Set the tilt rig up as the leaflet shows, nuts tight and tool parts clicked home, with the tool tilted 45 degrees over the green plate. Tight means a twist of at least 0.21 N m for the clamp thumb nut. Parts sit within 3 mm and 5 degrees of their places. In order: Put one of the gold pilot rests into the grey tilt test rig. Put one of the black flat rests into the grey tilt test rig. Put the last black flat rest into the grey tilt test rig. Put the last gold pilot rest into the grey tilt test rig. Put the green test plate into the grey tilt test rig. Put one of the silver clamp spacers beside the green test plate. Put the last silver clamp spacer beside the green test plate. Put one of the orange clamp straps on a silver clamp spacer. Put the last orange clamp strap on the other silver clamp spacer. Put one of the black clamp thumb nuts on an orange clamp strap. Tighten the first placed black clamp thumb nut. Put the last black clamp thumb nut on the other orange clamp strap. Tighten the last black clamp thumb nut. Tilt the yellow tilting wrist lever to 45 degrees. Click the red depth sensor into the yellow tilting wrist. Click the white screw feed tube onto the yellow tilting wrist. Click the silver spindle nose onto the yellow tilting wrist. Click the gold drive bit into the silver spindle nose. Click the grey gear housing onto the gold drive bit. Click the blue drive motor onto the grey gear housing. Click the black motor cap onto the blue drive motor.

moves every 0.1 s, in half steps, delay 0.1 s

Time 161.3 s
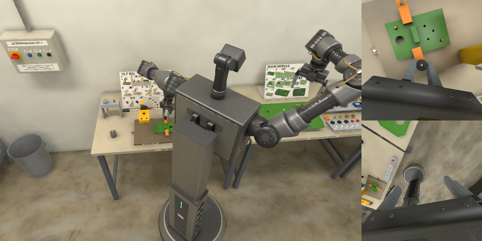C545 R654675481500600500578500438110e655611417 L474820573480594472417499556027e449713577

L500500503499620498500
L500500503499620498500
L501500502499618498500
L503500503499618498500
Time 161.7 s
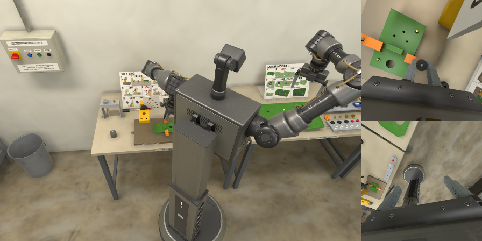C545 R654675480500600500578500438110e655611417 L474820574466594497489500599027e453715579

L503502503500618500500
L504500502500606500500
L504500502498596501500e467476491
L503500500497580500515e467466491
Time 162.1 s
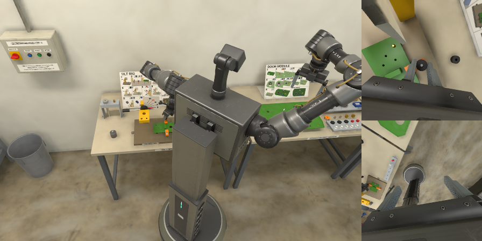C545 R653675480500600500578500438110e655611417 L474820574473594523564499577027e447713577

L503500500498544501509
L503500500498506501500
L500500500
hold
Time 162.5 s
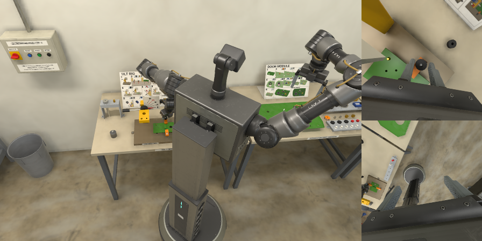C545 R653675480500600500578500438110e655611417 L475820574480594528581500558036e446710577

L497500500500498500500
hold
hold
hold
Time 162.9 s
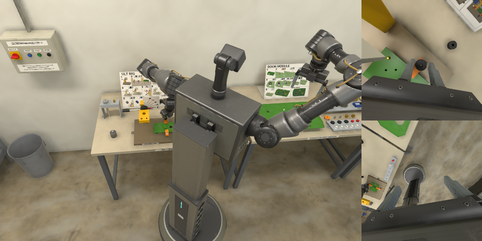C545 R653675480500600500578500438110e655611417 L474820574479594528581500559036e446710577

hold
L500500497499462498500
L500500497499422498500
L500500500500396500500
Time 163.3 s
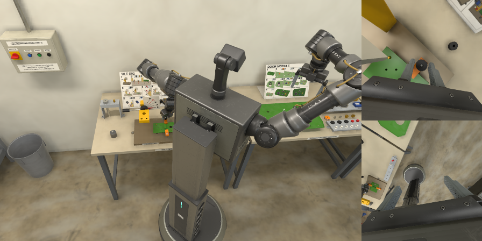C545 R653675480500600500578500438110e655611417 L474820574476594524570500572036e449712578

L500500500500386503500
L499500498500382503500
L500498497500384500500
L499498496500382500500
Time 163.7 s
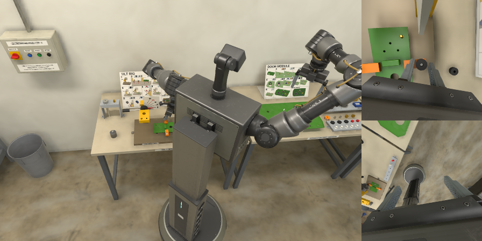C545 R654675481500600500578500438110e655611417 L474820574466594499496500600036e454713580

L499500496500382500500
L502500499500384500500
L503500500500384500500
L502500499500382500500
